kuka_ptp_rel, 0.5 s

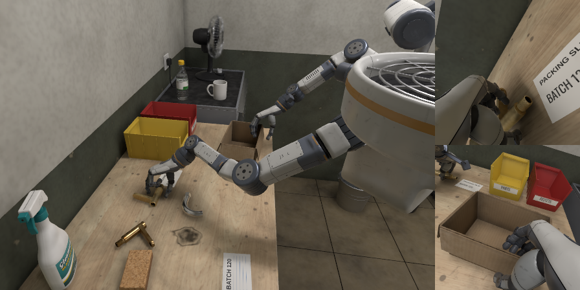R joints 108 17 -145 84 -165 -13 -53, 494 12 998, -22 32 -92, 79 61 2, 40, tips 15 19 125, 21 74 125, 4 74 125, -12 75 122, -28 77 109. L joints 38 41 -32 61 1 -73 50, 508 498 919, -19 37 -91, -70 -70 -14, 29, tips 15 -16 124, 15 -77 125, 6 -44 74, -10 -40 67, -21 -39 60. Torso joints 674. Camera -211 789 1587, 67 -52 -53, -60 -80 2

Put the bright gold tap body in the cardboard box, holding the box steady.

R: PTP_REL {A1 -0.80, A2 0.03, A3 0.23, A4 -0.33, A5 0.00, A6 0.25, A7 -0.47}
R: GRIP(14.6)
R: SET_thumb({thumb_x 0.1, thumb_y 3.8, thumb_z -2.0})
R: SET_index({index_x 0.0, index_y -4.3, index_z -0.8})
R: SET_middle({middle_x 0.0, middle_y -3.3, middle_z 0.1})
R: SET_ring({ring_x 0.0, ring_y -3.1, ring_z 0.1})
R: SET_little({little_x -0.1, little_y -3.1, little_z 0.1})
L: PTP_REL {A1 0.04, A2 -0.85, A3 -0.31, A4 -0.58, A5 -0.65, A6 0.11, A7 0.62}
L: GRIP(0.0)
L: SET_thumb({thumb_x 2.8, thumb_y -31.7, thumb_z -11.1})
L: SET_index({index_x 5.1, index_y 31.1, index_z -12.0})
L: SET_middle({middle_x 0.0, middle_y 0.1, middle_z -2.4})
L: SET_ring({ring_x 0.1, ring_y 0.8, ring_z -2.4})
L: SET_little({little_x 0.7, little_y 0.8, little_z -2.4})
